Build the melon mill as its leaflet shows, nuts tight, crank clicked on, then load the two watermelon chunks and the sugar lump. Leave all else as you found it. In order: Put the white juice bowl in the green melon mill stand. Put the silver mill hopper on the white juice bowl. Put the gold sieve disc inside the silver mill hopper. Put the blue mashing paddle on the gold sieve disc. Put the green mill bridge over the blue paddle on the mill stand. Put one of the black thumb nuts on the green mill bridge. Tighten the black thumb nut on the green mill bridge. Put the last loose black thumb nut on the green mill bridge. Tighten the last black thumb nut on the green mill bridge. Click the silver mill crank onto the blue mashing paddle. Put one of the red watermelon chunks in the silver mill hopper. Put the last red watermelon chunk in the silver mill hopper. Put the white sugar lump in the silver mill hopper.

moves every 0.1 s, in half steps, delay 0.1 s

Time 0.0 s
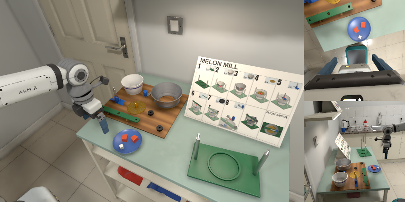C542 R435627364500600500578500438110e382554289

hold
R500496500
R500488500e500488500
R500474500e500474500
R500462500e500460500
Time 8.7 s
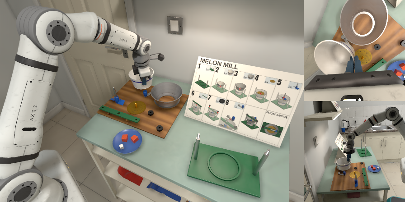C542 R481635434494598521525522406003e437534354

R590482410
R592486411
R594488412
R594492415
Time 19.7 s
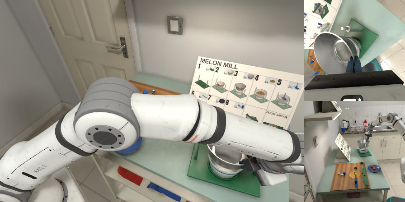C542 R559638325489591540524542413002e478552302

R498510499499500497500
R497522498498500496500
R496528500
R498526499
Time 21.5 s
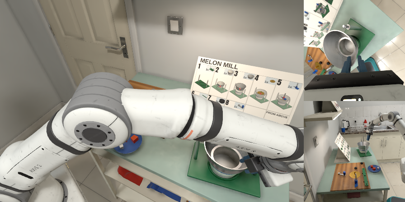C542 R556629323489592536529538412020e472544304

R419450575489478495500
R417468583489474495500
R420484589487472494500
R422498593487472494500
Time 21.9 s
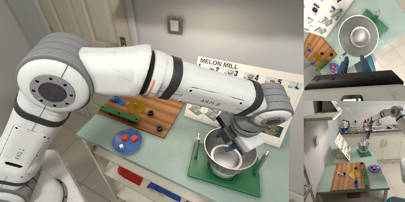C542 R539620339487595527545530416036e458532313

R424508594487472494500
R426516595486470492500
R427520593487470490500
R427524593489470491500
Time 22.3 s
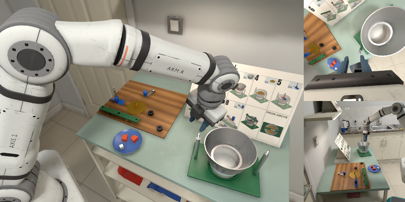C542 R523622358489598514563518425036e448527323

R427526593489472491500
R427528593490472489500
R425528592492474490500
R425530592494476491500
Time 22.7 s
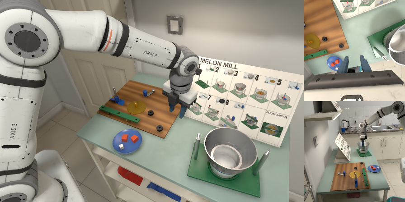C542 R508628377494600505578507438036e441525332

R425532592495478492500
R425534592497482493500
R423534591499488495500
R423534591
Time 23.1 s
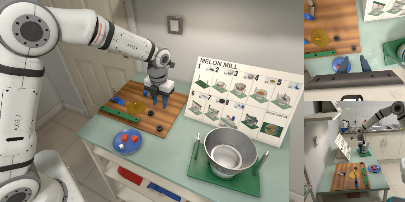C542 R492635396500600501587501450036e435527342

R422536593
R423538591
R424540590
R428542587
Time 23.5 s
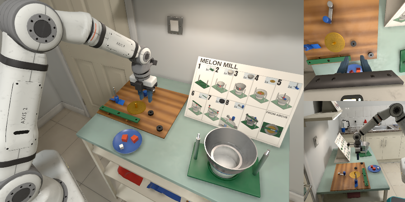C542 R476643415500600500587500451036e431531354

R433544579
R450542559
R469534535
R488520516
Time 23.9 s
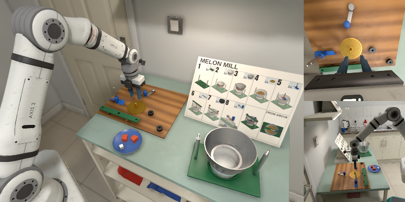C542 R463652429500600500587500451036e429537364

hold
hold
hold
hold
R500518500
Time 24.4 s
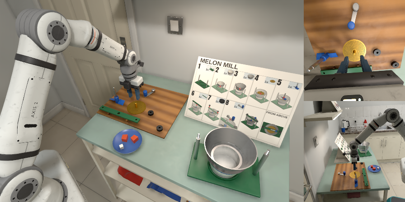C542 R463653431500600501587500451036e429538365

R500538500
R500552500
R500552500
R500550500
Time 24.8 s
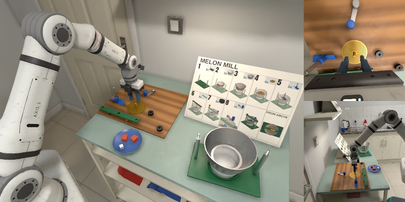C542 R463661431500600500587500451036e431542368

R500542500500500500464
R500524500
R500508500
hold
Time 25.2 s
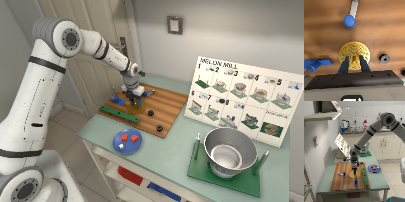C542 R463668431500600500587500451022e432545371

hold
hold
R500496500
R501478498
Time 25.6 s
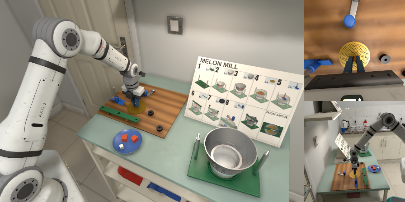C542 R463668431500600500587500451011e432545371

R508456495
R531434484
R556422473
R577422462
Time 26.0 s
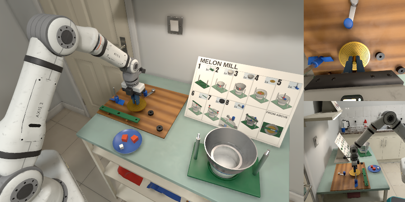C542 R467659429500600501587500451011e433539364

R585426453
R587434445
R587440438
R585446430498498499500
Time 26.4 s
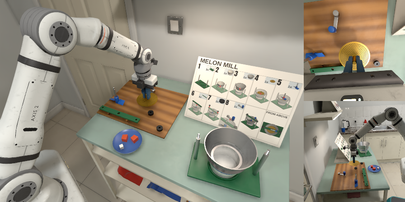C542 R484644419500600501587501451011e438534355

R583448424
R581450421498494499500
R579454417498492499500
R579458417500488500500
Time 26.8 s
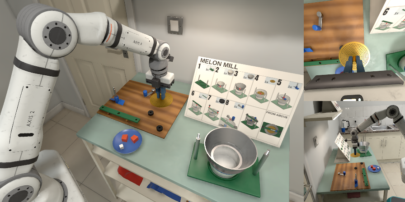C542 R502633404500600500589500454011e442531345

R578462414500488500500
R579466412498488499500
R577468411498488499500
R577472409500488500500
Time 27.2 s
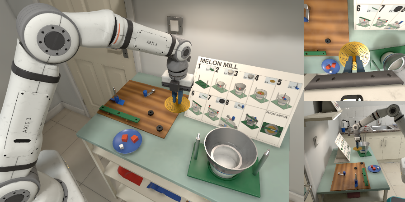C542 R518626386500600500592500462011e448531336

R578474407500488500500
R576478406498492499500
R575484408498496499500
R576494406
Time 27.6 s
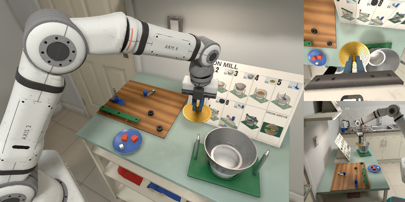C542 R534621367500600500595500468011e455533329

R573506406
R568532415
R559558426
R542582446
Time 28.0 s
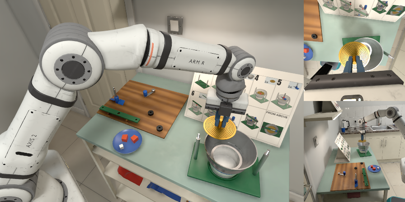C542 R549625349500600500595501469011e465540323

R528592466
R511578486
R503556495
R501526498
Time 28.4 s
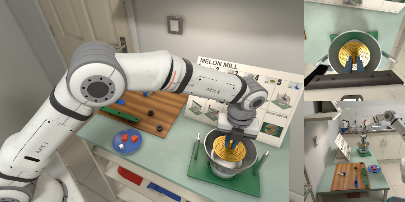C542 R554642342500600500595500469011e472546322

hold
R500500500
hold
hold
R498510499
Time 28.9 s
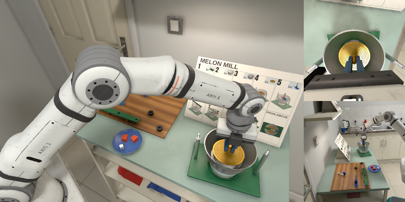C542 R554644342500600500595500469011e472547322

R498524499501500498500
R498532499
R498528499
R499518497
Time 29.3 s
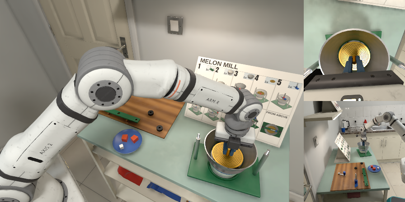C542 R554650342501600501595500469011e473548322

R500510496
R499506497
R498506499
R499506502
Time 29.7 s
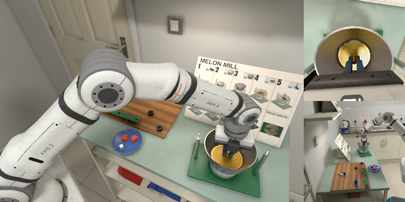C542 R554652342501600501595499469011e474549322

R499504502
hold
hold
R500502500501500498517
hold
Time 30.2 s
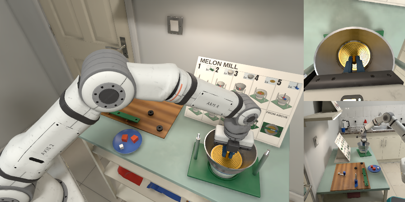C542 R554652342501600501595500469011e474549322

R502498501500500500500
R502478501
R499452502
R492430505
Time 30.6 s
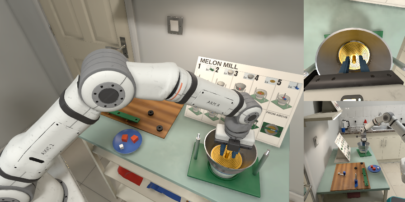C542 R554648342500600501595500469028e473547322

R486420515500500500508
R468422541
R448432567500502500500
R431450587
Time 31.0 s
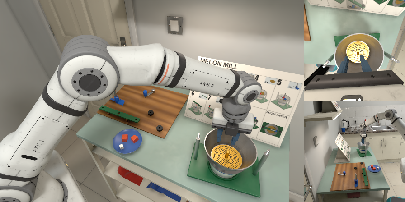C542 R548632350501600501595500468036e465539324

R425466592500502500500
R420476592
R416480592500504500500
R411486589
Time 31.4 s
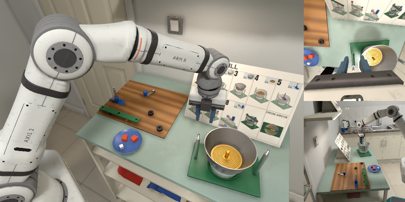C542 R531627369501600500594499467036e453532331

R409492585501502503500
R404498580501502503500
R401502578
R399506577500504500500
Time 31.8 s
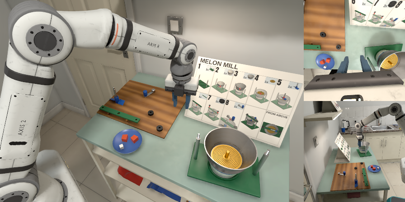C542 R512626385501600500594499465036e443528336

R399506577
R402508576502502501500
R400508575501502503500
R401508578
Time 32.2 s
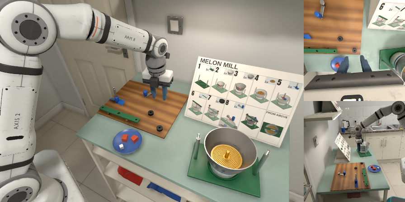C542 R491628401501600500593499463036e434525341

R401508578502504501500
R401508578
R400508575
R401510578499502502500
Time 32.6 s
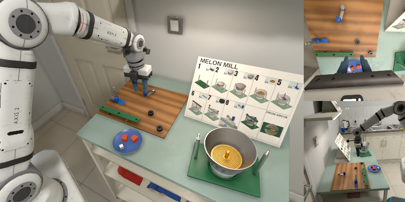C542 R470629417501600500592499461036e426526348

R401512578
R401512578
R402514576502502501500
R406518574
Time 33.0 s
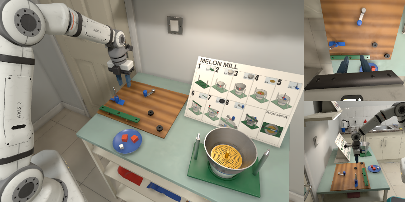C542 R449632433500600500592499460036e419529357

R413522566
R434524551
R459524533
R482516515
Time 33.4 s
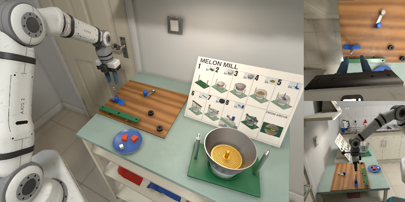C542 R435637444500600500591499459036e414533365

R495506504
hold
hold
R500514500
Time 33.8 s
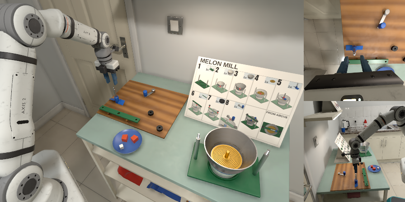C542 R434638444500600500591500459036e414533365

R498530499
R498544499
R500546500
R500548500
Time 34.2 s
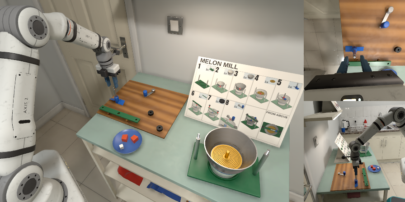C542 R434645444500600500591500459036e415536368

R500548500
R500544500
R500536500500500500464
R500520500
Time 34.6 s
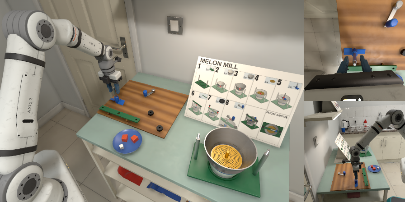C542 R434654444500600500591500459036e416540372

hold
hold
hold
hold
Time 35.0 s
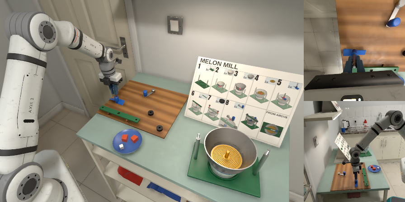C542 R434655444500600500591500459011e416540373

R501496498
R502480497
R510462492
R532452475
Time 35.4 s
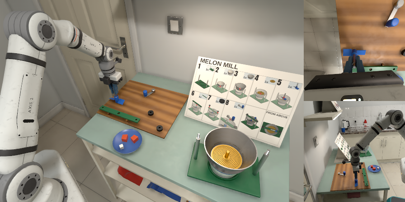C542 R435652444500600500591500460011e416538371

R559448454
R579448440
R588450432
R592454430
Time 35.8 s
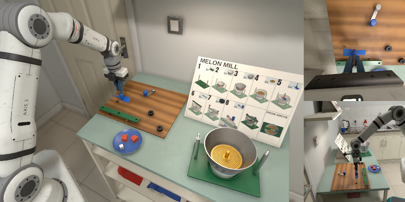C542 R450641433500600500591500459011e421531360

R595456429
R596458427
R596460427498498499500
R596460427
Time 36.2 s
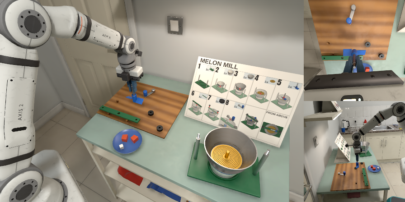C542 R469633418500600500592500460011e427527350

R596460427498498499500
R596462427500498500500
R596462427500496500500
R594464426
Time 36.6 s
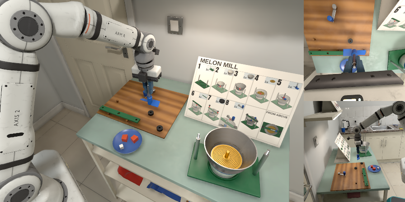C542 R489625403499600500592501462011e433525342

R595464424499498497500
R595468424498496499500
R597468426
R597472426498498499500
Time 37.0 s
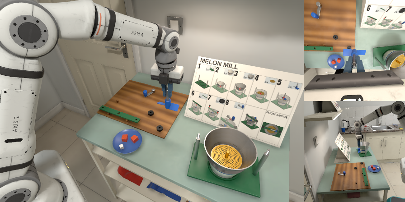C542 R509618388499600500593501464011e440526336

R596472423499498497500
R594474422501496498500
R596478420500496500500
R595486417
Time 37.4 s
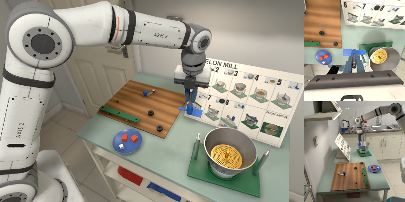C542 R530613372500600501594501466011e450530330

R591492415498498499500
R583504410
R575518408498498499500
R561542411500498500500
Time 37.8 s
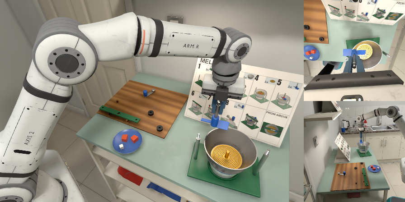C542 R547614354500600500595500467011e461536325

R545558422500498500500
R525560447
R511548474
R502528492
